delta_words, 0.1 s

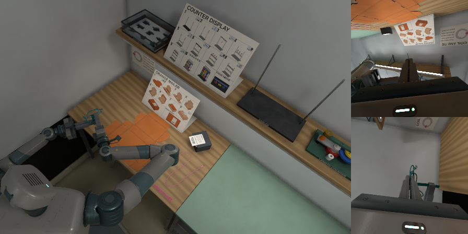R -342 1166 781, -38 0 92, 0 100 0, 5. L -376 1259 797, 92 -3 38, -38 0 92, 2. Base. Camera 2308, 9 82 57, 99 -11 0

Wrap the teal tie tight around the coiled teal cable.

R right 0 tipaway 0 close 5 L right 4 up 2 near 11 tipnear 2 tipleft 1 open 3 B500500500
